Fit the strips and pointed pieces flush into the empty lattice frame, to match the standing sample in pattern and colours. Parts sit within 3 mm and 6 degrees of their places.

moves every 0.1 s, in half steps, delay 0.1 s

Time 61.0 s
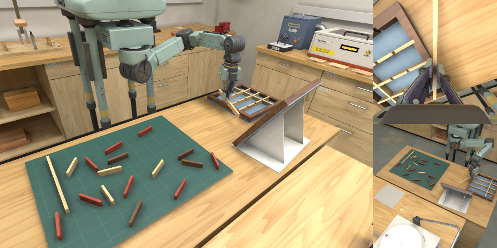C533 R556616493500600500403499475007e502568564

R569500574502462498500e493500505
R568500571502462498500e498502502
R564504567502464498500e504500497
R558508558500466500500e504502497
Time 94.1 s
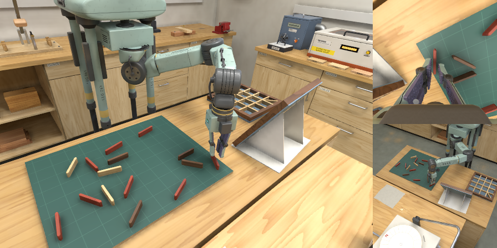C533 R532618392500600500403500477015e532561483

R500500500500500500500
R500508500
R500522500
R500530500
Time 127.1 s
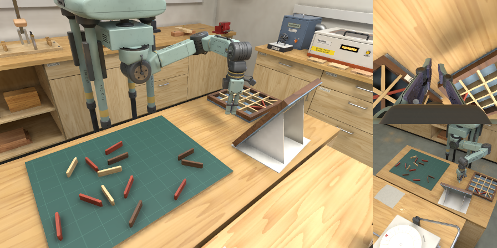C533 R551615457502600500494500600015e522566541

R407500430498492502500e517480452
R410500432500490502500e520480445
R412500433500490502500e521482439
R412500431498492502500e518476434
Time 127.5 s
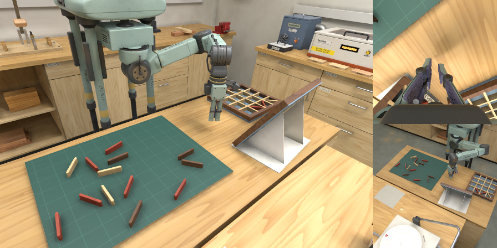C533 R532615442501600501488500599015e525562532

R412500431498492502500e515476428
R410500432498492500500e513476420
R410500432498492500500e520502411
R409500430498490502500e520512403
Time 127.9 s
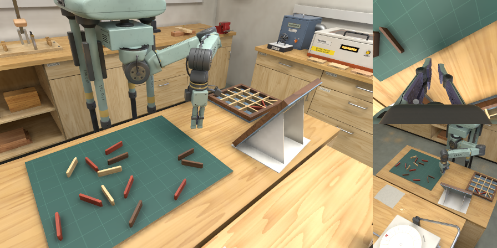C533 R511615426501600500481500598015e530557511

R412500431500490502500
R412498433500492500500e506510393
R410498432498492500500e500514390
R410500432498490502500e487500390
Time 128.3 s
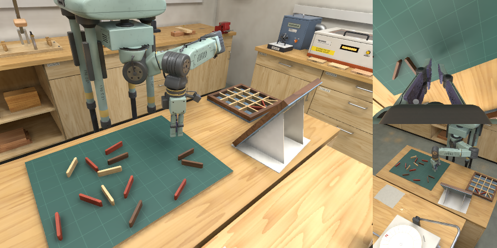C533 R495614413501600501475500597015e532558494

R409502430498490502500e476484393
R410500432498492500500e471496391
R409500430498492500500e468518386
R412500431500492500500
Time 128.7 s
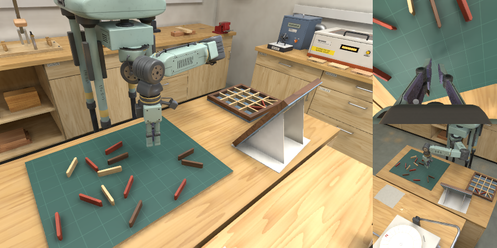C533 R475614398501600500469500595015e528557471

R412500433500490500500
R412502435498492500500e444492411
R417506436498492502500e444494421
R435512449498494502500
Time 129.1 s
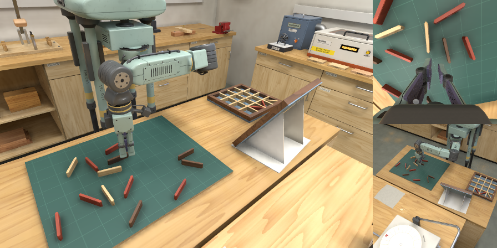C533 R457615383501600501462499593015e518558449

R457516467498496500500
R481512483
R493504493
hold
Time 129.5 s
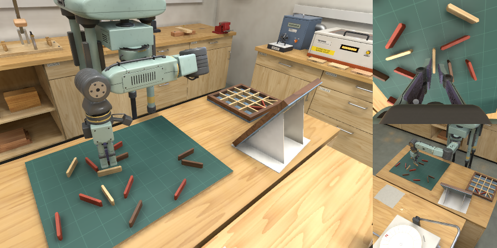C533 R447617376500600501460499591015e511559439

hold
R502516500
R504530499
R502532500
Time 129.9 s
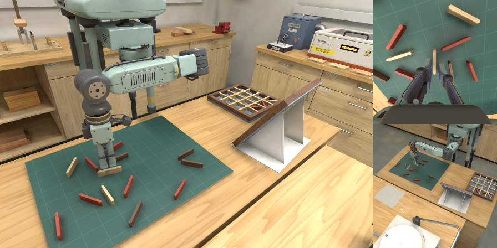C533 R447619375500600500460500591015e511561438

R500524500e502506500
R500516500
hold
R500502500
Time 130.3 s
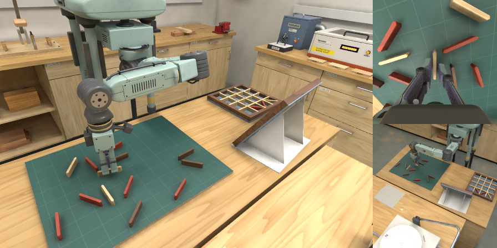C533 R447624375500600500460500591015e512562438

R500500500500498500485
hold
R500500500500500500500
hold
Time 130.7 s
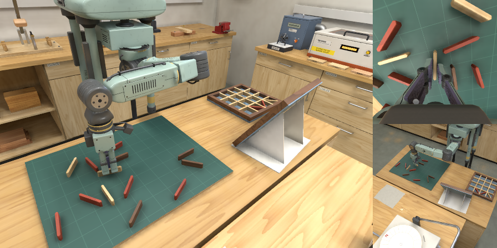C533 R447624375500600500459500591008e512562438

hold
hold
R500496500
R500480502
